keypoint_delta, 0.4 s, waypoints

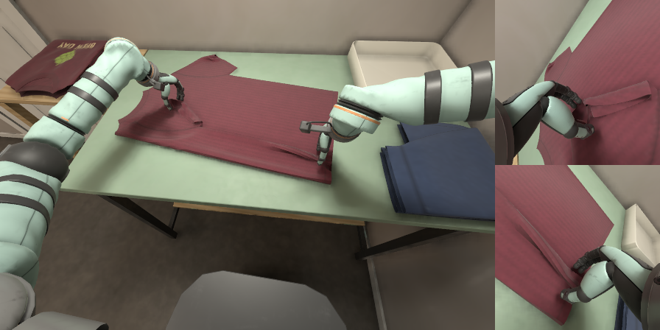R 178 433 299, -8 96 -26, 28 28 92, 44, tips 13 11 105, 17 68 106, 4 68 105. L -252 435 518, -4 99 -10, -38 -11 -92, 44, tips 13 -11 104, 18 -67 105, 3 -68 105. Base. Camera 476, -3 85 53, 100 3 0

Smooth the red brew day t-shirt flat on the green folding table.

R489496469520527560519494556t500499500i500500500m500500500 L490500471519512546517489538t500500500i500500500 B500500500
